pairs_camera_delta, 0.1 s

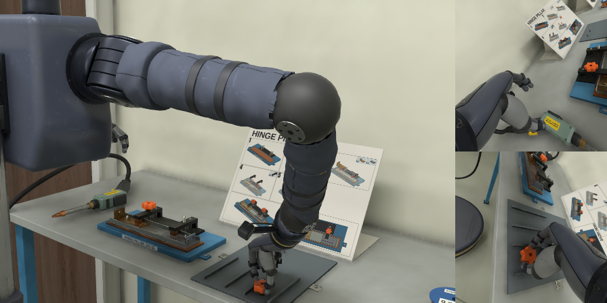R 72 282 1042, -2 97 24, -42 -22 88, 19, tips 15 22 124, 15 69 126, 7 43 68, -10 41 61, -21 40 55. L -368 4 1532, 24 96 13, -95 26 -17, 74, tips 15 -2 125, 23 -91 125, 7 -91 125, -10 -40 66, -22 -39 59. Base. Camera 535, 3 -97 -23

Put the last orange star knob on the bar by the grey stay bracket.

R: position x=+0 y=+0 z=+0 grip=-15 thumb thumb_x=+2 thumb_y=+17 thumb_z=-4 index index_x=+2 index_y=-17 index_z=-4 middle middle_x=+0 middle_y=+0 middle_z=-2 ring ring_x=+0 ring_y=+0 ring_z=-2 little little_x=+0 little_y=+0 little_z=-2 | L: position x=+0 y=+0 z=+0 grip=+1 thumb thumb_x=+0 thumb_y=+0 thumb_z=+0 middle middle_x=+0 middle_y=-1 middle_z=+0 ring ring_x=+0 ring_y=+0 ring_z=-1 little little_x=+0 little_y=+0 little_z=+0 | base forward=+0 left=+0 turn_left=+0.0
